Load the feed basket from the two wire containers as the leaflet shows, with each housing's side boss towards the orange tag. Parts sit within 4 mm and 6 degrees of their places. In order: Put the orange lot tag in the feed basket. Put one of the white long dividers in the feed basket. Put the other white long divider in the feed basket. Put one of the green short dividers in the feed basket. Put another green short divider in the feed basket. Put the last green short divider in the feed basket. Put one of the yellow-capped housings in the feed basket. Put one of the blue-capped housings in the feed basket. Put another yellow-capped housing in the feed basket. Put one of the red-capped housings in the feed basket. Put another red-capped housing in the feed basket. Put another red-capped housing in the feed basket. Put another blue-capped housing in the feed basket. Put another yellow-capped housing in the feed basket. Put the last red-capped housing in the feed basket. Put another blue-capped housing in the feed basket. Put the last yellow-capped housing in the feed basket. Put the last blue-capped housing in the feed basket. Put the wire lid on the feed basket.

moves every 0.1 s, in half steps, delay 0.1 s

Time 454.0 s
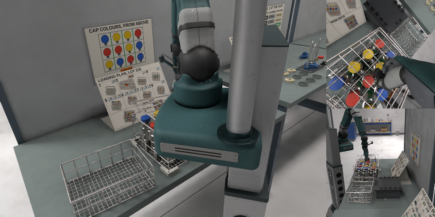C528 R510616486453580462562560550014t516547622i522575600m505577606e522476453

R499514498
R499514498
R498512500502498500500
R500514500
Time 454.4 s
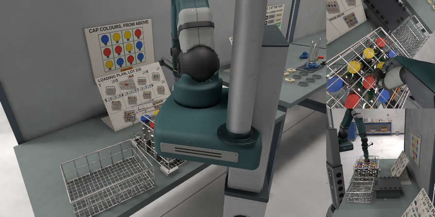C528 R509619486453580462562560551014t517547622i522575600m505576605e521478456

R500514498
R499512498
R498508500
R500504500498500500500
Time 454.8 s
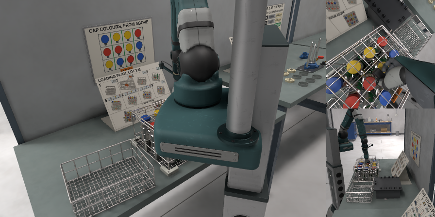C528 R509622486454580462561560552014t517546622i523574599m505576604e521480459

hold
hold
hold
Rt498483503i500499500m500499500
Rt500479503
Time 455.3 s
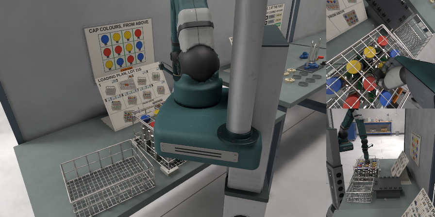C528 R509623486454580462561560551014t517546622i523574599m505576604e521480459

Rt501479502
R498500500t499479501i500501500
R498502500t498494500
Rt498501500
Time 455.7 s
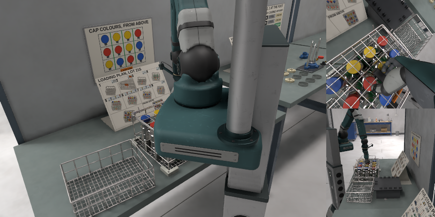C528 R509623486454580462561560551034t517525625i522573599m505575604e521480459

Rt499506500
hold
hold
R500500500
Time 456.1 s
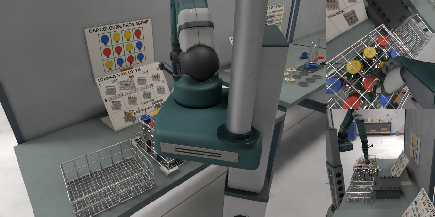C528 R509623486454580462561560551033t515526625i523574599m505575604e521480459

R502498500
R503494503500502500500
R505488503t500501500
R505480503t500502500
R504470501
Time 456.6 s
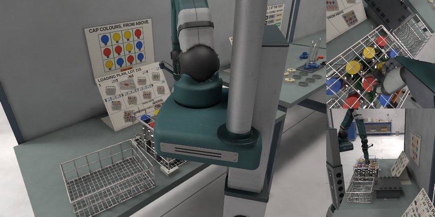C528 R510621486453580462562560551033t515527625i523574599m505575604e522479457

R500460500t500502499
R498454500
R499444498
R499432498
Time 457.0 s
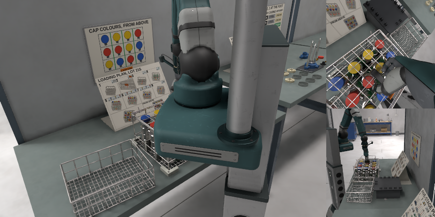C528 R510612486453580462562560551030t515529624i522574599m505575604e522473447

R497426497
R497426497500498500500
R496438499
R498452500
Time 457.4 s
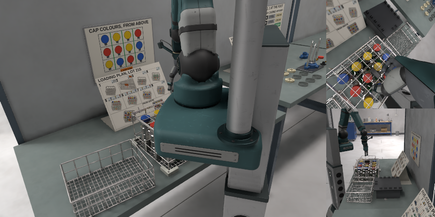C528 R509596486453580463562560551030t515529624i522574599m505575604e523467431

R498472500
R500486500
hold
hold
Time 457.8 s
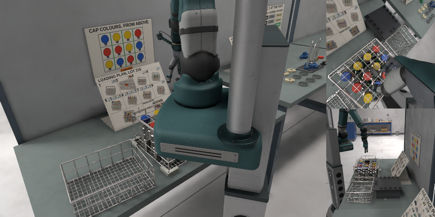C528 R509590486454580462562560551030t515529624i522574599m505575604e524466428

hold
hold
hold
hold
